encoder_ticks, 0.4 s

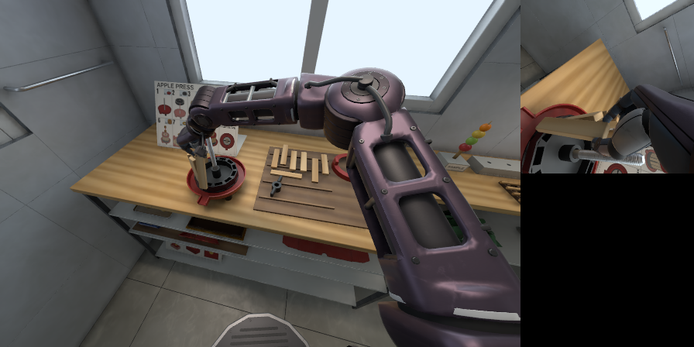R joints 111 3 -108 79 94 -42 3, 547 162 205, 31 -10 -95, 30 95 0, 12, tips 13 22 105, 13 58 105, 6 36 59, -8 34 53, -18 33 48. Torso joints 601. Base. Camera 133 -4 525, 71 -3 -70, -4 -100 0
3316,2081,819,2948,3114,1573,2078,12,13,22,105,13,58,105,6,36,59,-8,34,53,-18,33,48,601,0,0,2048

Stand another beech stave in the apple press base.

3311,2082,830,2941,3134,1564,2066,0,13,25,104,13,56,104,6,36,59,-8,34,53,-18,34,47,601,0,0,2048
